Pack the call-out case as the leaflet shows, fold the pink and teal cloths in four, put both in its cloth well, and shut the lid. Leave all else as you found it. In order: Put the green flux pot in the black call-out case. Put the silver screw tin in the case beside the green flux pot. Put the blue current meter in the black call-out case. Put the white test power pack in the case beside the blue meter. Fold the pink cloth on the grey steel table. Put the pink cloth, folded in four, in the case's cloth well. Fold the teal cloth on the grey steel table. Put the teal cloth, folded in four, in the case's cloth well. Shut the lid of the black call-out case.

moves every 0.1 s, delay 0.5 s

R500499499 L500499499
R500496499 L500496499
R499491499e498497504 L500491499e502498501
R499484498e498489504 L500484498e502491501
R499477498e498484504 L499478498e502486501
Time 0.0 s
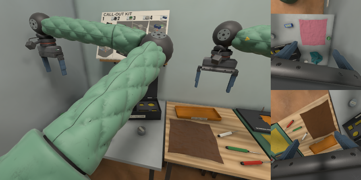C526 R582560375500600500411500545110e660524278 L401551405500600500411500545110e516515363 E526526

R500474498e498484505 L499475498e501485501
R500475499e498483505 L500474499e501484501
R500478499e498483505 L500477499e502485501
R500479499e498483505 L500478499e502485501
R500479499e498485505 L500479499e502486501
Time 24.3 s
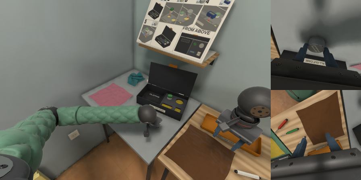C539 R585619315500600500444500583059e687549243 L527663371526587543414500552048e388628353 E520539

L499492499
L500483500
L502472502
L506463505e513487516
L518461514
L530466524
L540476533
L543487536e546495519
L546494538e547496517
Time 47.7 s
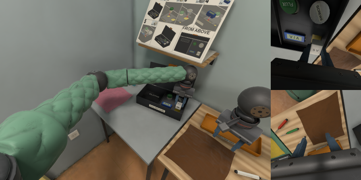C539 R585618314500600500444500583059e686549242 L568647391491598483586499448032e448593383 E520539

L498503499
L498507499
L498509499500501501500
L498509500
L498509499
L498509499
L499509499
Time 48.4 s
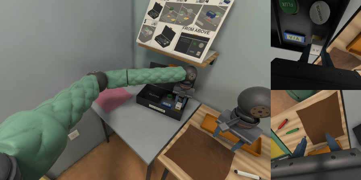C539 R584618314500600500444500583059e686549242 L568649391491598483586499448032e447594383 E520539

L499507499
L499505499
L498503500
L498501500
hold
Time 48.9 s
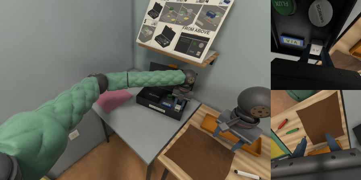C539 R584618314500600500444500583059e686549242 L568654391490598484585500448032e448596382 E520539

hold
L499500499500500500510
L499500499500500500506
hold
hold
L499494500
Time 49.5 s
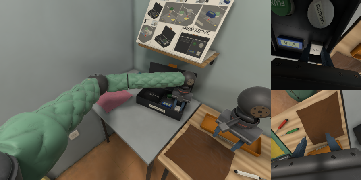C539 R585618314500600500444500583059e686549243 L568656391490598484585500448032e448598382 E520539

L499486500
L495477499501498500500
L490470496501495500500
L475472492502488500500e476492503
L453482488504478500500e452497500
R494499503 L437493485505471500500
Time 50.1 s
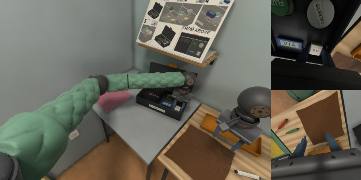C539 R584618314500600500444500583059e686549242 L568655391489598484585500448038e448597382 E520539

R488500508 L432496483505468500500
R479502517500499500500 L432498484505467500500
R468505528500498500500 L433497486505468500500
R458507537500498500500e475504566 L432499488505467500500
R450508543501498500500e466503574 L430499493506466500500
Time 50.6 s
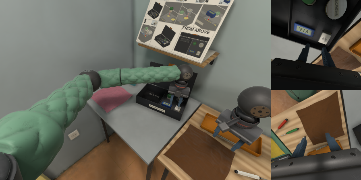C539 R584618314500600500444500583059e686549243 L557644388492599486593502464038e435593383 E520539

R448508544501498500500e462505571 L434500498505466501500
R447508544500497500500e457508569 L440500501503466501500
R448508545500497500500e455510564 L449500503502466501500
R449509546501497500500e453510559 L458501505501465501500e465494480
R452510547e453512553 L463502506500465500500
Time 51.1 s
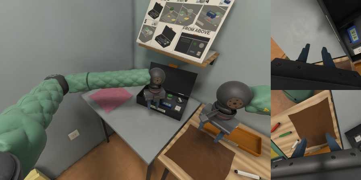C539 R569621328500600499442500582059e676550272 L518643381500600495595501530038e389594371 E520539

R456508548501498500500e453508547 L466499509500466500500
R458512548501497500497 L466503509500466500500
R460511550501497501500 L465502511500465501500
R464511551501498501500 L465501513500465501500
R467512552501498500497 L466503514500465500500
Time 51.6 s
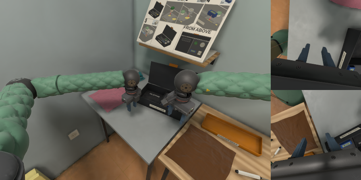C539 R542626353500600499438501579059e653553305 L491644383500600500558500582038e365589358 E520539

R470512553501498500493 L467503515500466500500
R472512554501498501500 L466503515500466500500
R474513554501498501496 L467503515501467500500
R473513555501498500500 L468502515501468500500
R474513555502498500496 L474502512500474500500e492494492
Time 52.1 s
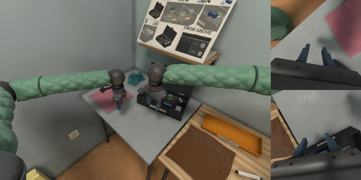C539 R521633380500600499435501576053e629559324 L472646389500600500497500600038e352586347 E520539

R474513555502498500500 L482501508500481500500e495494496
R475513554501498500496 L491499504500489500500e500499500
R477512550501498500500
R480510542
R487506529502499500500
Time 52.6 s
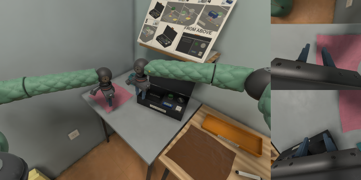C539 R507640407500600499432501574045e608564334 L456648397500600500444500583038e344583339 E520539

R495502516502499500500 L501498498
R501499505
R503498500
hold
hold
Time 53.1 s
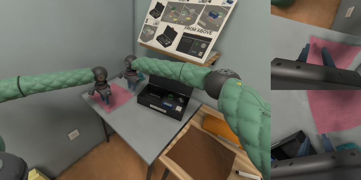C539 R492648436500600499430501571037e575571342 L451649400500600500429500571038e342580337 E520539

hold
R501506500500500500496 L501506499501500500496
R501515501500499500491 L501515500501499501491
R501525502 L502525500
R501530503 L502530501
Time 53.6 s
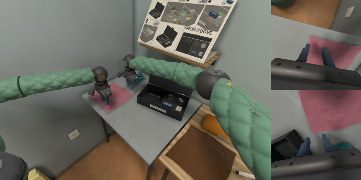C539 R491649439500600500429500571037e573571343 L451649400500600500429500571038e342580337 E520539

R502529502 L501529500
R501523500 L501523499
R501518499 L501519498500499500500
R501513498500499500490 L500513499500499500489
R501506498500500500500 L500507499500500500500
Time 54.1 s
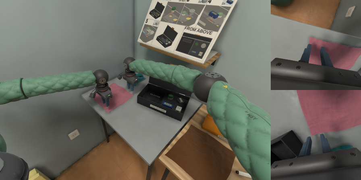C539 R492657440500600500429500570028e569577342 L452658400499600500429499570029e344584338 E520539

R500501498500501500490 L500502499500501500490
R500501499500502500491 L500502499500502500490
L500502499500502500491
R501501499500501500497
L500502499500500500495
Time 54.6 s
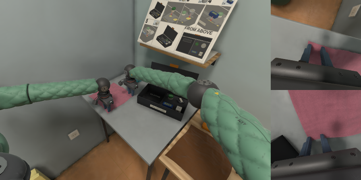C539 R492668441500600500428500570025e566582341 L452668401500600500428500570029e345588338 E520539

hold
hold
hold
hold
hold
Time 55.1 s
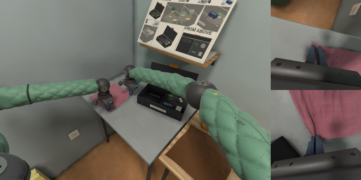C539 R492669441500600500430500571003e566582342 L452668401500600500430500571002e345588339 E520539

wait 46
R501494499500501500500 L499494500500501500500
R501484499500502500500 L497485502500503500500
R500468499501504500500 L494468505500504500500
R500454497501506500500 L492455506500506501500
R500447497500507500500 L491447507500507501500
R501447495500508500500 L490447507500508500500e496482501
R500449486500511501500 L488448504500511500500
R502451473500516500500 L486451499500516500500
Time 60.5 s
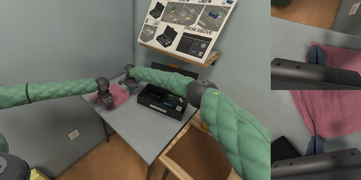C539 R492666441500600499431501572003e567581342 L451666401500600500431500573002e344587338 E520539

R505455453500523500500 L482455493500523500500
R504458436500529500500 L481458488500529500500
R503460425499532500500 L482460485500532501500
R499462424499532501500 L486463485500531501500
R494463423499532501500e525479492 L489463486500531500500
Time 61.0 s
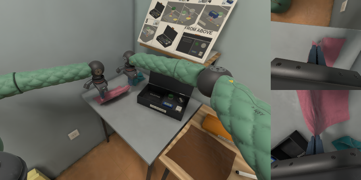C539 R492638437500600500445500583003e579563342 L445638405500600500445500584002e339574335 E520539

R490466422499532500500e516479494 L493465485500532500500
R486472419499532500500 L496471482500532500500
R484479417499532500500 L500479478499531500500
R482491418498530500500 L504491472499529501500
R480499419498529500500 L506499469500528501500
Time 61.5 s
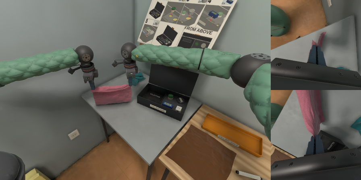C539 R492616403500600501496499600003e603550337 L435617400500600501496499600002e331565327 E520539

R479511428499526500500 L508510471500526500500
R481521439499523500500 L509520475500523500500
R488532461499514500500 L507531484500514500500
R499538487e496521503 L506537494
R510540504 L511538506e510515514
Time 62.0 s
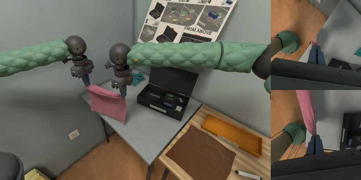C539 R483606361500600501551499586003e606543336 L435607388500600500551500586002e328561322 E520539

R519535515 L519534516e516519524
R527523524 L527522525
R533516529 L532515529
R534510531 L534510531
R534509532 L535509532
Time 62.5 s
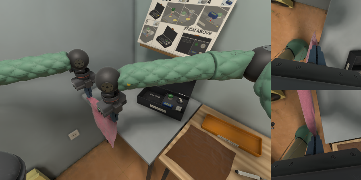C539 R478621341500600500572500570003e603549338 L439621381500600500572500569002e329564323 E520539

R533510532 L533510532
R533512531 L532511531
R531513529 L532513529e535518530
R530514528 L531514528
R530515527 L530514527
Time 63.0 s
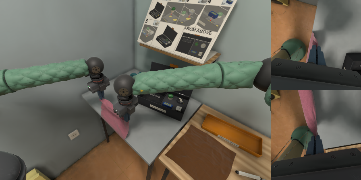C539 R491632353500600499571500570003e613554333 L452632393500600500572500570002e339575336 E520539

R530516527 L529515527
R529515527 L529515527
R528515527 L528515526
R522512520 L522511520
R515507512 L515506513
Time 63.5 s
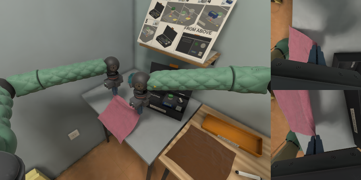C539 R509640371500600499571500570003e625559326 L470640412500600500572500570002e360586354 E520539

R507502505 L507502506
hold
R500498499
hold
hold
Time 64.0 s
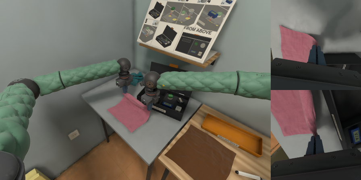C539 R522648384500600499571500570003e629563323 L483648424500600500572500570002e373592361 E520539

hold
L501498499
L502498498
hold
hold
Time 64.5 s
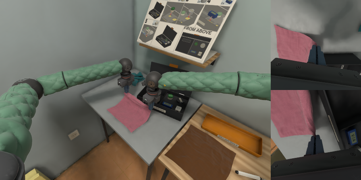C539 R524649386500600500571500570003e630563323 L485649426500600500572500570002e375593363 E520539

L500498499
hold
R498498496e495501503 L498497497
R493496492e495500503 L493495492
R485492486500501500500e492500505 L485492486
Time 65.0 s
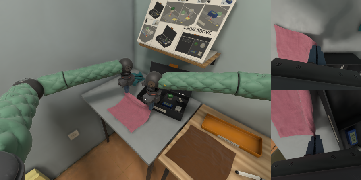C539 R524649386500600500571500570003e630563323 L485649426500600500572500570002e375593363 E520539

R477490479e489500507 L477490479500501500500
R471492474 L472492474e475492485
R468495471 L470495472
R471503473 L471503474
R474514475500501501500 L474513476
R477520478 L478519479
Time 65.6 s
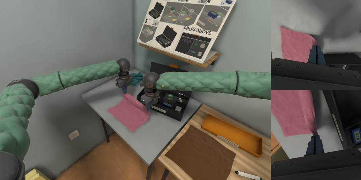C539 R518647381500600500572500569003e627561324 L479647421500600501572500569002e368591359 E520539

R480522481 L482522482
R484522485 L485522486
R488523488 L488523489500501500500
R493522493 L493522492
R498521496 L498520496
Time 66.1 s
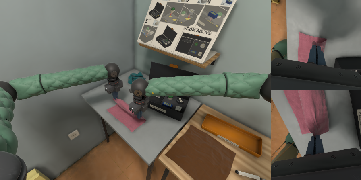C539 R504650369500600500573500569003e621563329 L465650409500600501572500569002e356587350 E520539

R502518499 L501517499
R503515501 L503514502
R503509501 L503509501
L501503500
R501501500
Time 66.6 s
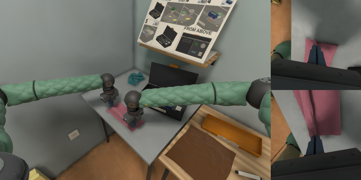C539 R497664363500600500573500569003e615574331 L459664404500600500573500568002e350589343 E520539

hold
hold
R500501498500500500512 L499501498500500500512
R498501497500500500526 L498501496500500500526
R496501495 L496501494
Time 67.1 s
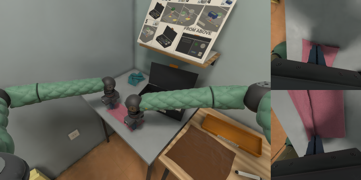C539 R498668364500600500573500569003e614576331 L460668405500600500573500568002e351591344 E520539

R495501493500500500517 L494501493500500500513
R495501493 L494501493
R496499494 L495500494
R497493496 L497494496
R500484497 L500487497
R505474495500497499500e504484501 L503478497500497500500
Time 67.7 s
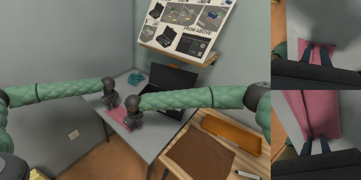C539 R496668363499600500573501569031e613577331 L458668404500600501573500568032e349590343 E520539

R513467489500492500500e511477498 L506473495500493500510
R526467479500483500500 L508478493500484500500
R538467470500474500503 L511485492500474500518e507502507
R545467464500469500500 L514490491500469500500e509505508
R546467463500468500500 L515491491500468500509e510507508
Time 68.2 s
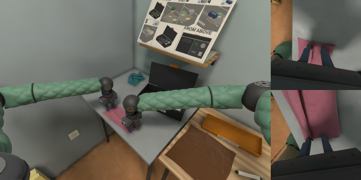C539 R495665361499600500573501569032e613575331 L457666402500600500573500568032e348589341 E520539

R546467463500467500500 L515491489500467500500
R545469464499468500500 L515491490500467500508
R544468465499469499500 L516492490500466500500
R541471467500472499500e537476465 L516492490500467500509
R530479475499479500500e528483472 L515491490500468500500
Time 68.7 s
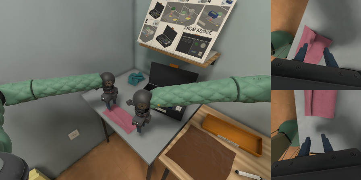C539 R512647347500600500538500592035e634557321 L462656398500600500539500592058e349588344 E520539

R519486484499486500500e516490482 L515491490500467500507
R509493492499493500500 L515492490500467500500
L514493491500470500503
L510494493500478500500
L507495495500486500500
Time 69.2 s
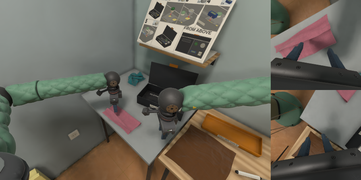C539 R534631330500600501485499599035e654544303 L470652394500600500479500598076e353592347 E520539

L504497496500493500500
hold
hold
L500498499
hold
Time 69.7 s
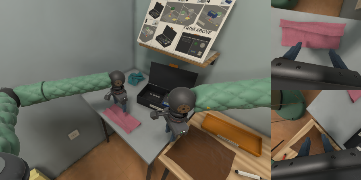C539 R537628327500600499476500597035e656542301 L476649390500600500436500577086e357595349 E520539

hold
R496501503500503500500 L499499500500504500497
R490505508500507500497 L497501502500510500486
R482511516500512500500 L493503505499519500500
R475516523499516500500 L491504508498526500482e499494501
R469520528499520501496 L489505509498530500500
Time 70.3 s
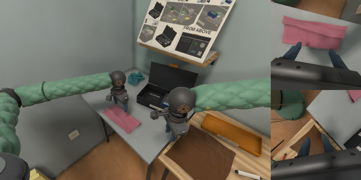C539 R537628327500600499476501597035e656542301 L477649389500600500431500573086e357596349 E520539

R467522530499522501492 L488505510498532500488
R465523531499524501500 L488506509498534500500
R464522532499524501496e463523527 L489505510499534500488
R464523532499524501500 L488505510499534500500
R464523532499524501497 L488505509498534500489
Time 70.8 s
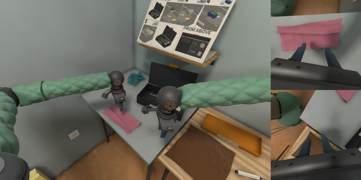C539 R527636337499600498500502600028e646549312 L473652393500600498462502593060e355593348 E520539

R465522531499523501500 L488505509498533501500
R466522530499523501497 L488505510498534501489e502497503
R471522526499520501500 L489506509498532500500e502497503
R477523520500515501500 L492508507499528500500e503500503
R487523511500509500500 L495516504500517500500
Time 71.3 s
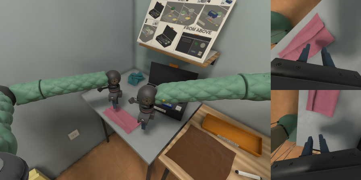C539 R510648353497600495539505592017e631558323 L467655398498600495518505598026e354591347 E520539

R496522504 L497522501
R500517500 L499521499
R501512499 L501514499
R501505499 L501506499500500500500
R500501499501500500507 L500501499500500500510
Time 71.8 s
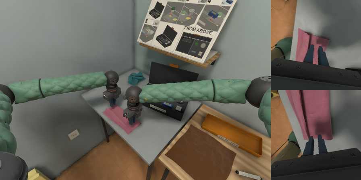C539 R494662368495600494569508572014e613573332 L461661403494600494569508572014e354590347 E520539

R499500498 L498501497501500499500
R498500497501500499514 L497500496501500499514
R498500496501500499500 L496500495501500499500
R498500496501500499506 L496501495501500499510
R498500496501500499500 L496500494501500499500
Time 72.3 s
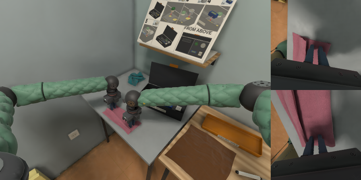C539 R494668368494600495569508572014e611576332 L461668404494600494569508572019e354592347 E520539

R498500496501500499507 L497500494501500499510
R498500495 L497500494
R498500495500500500507 L496500494500500500510
R498499495 L496500494
R498499496 L497499495
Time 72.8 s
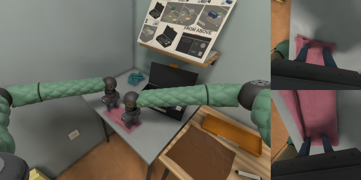C539 R492668367497600497569505572034e610575333 L459668402497600497570504572043e351591345 E520539

R498493497 L498493496
R500485497500499500500 L500485496500499500500
R504474495501497500500e503484501 L503476495500496500500
R511467490501495500497 L505471493500491500504
R523466480500487500500 L507476492500481500500
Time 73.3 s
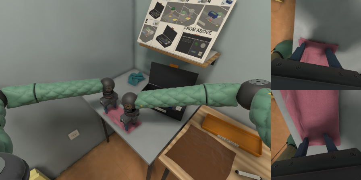C539 R491668366497600497570504572047e609575333 L457668400498600498570503571063e349590343 E520539

R535469471500479500500 L507484491501472500504
R540473468501476500500 L508490490501468501500
R542474466501474499496 L509491489501467500504e505502504
R542474465500474499500 L509492489500467500500
R541473466500475499500e538476475 L509493489500467500503
